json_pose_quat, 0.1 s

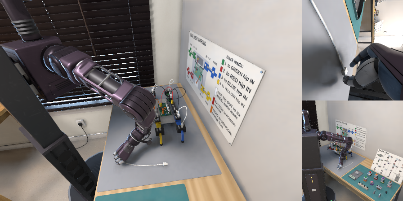R 35 -317 21, -26 60 -76, -95 -31 8, 13, tips 13 21 104, 13 58 105, 5 36 62, -8 34 55, -18 33 50. Base. Camera -155 -695 646, 64 49 -60, 56 -83 -8
{"arm": {"position": [0.035, -0.317, 0.021], "rotation": [0.174, -0.750, 0.561, 0.303], "gripper": 0.013, "thumb": [0.013, 0.021, 0.104], "index": [0.013, 0.058, 0.105], "middle": [0.005, 0.036, 0.062], "ring": [-0.008, 0.034, 0.055], "little": [-0.018, 0.033, 0.050]}, "base": [0.000, 0.000, 0.000]}

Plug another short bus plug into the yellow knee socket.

{"arm": {"position": [0.039, -0.325, 0.036], "rotation": [0.179, -0.763, 0.548, 0.292], "index": [0.013, 0.057, 0.105], "ring": [-0.009, 0.034, 0.054]}}
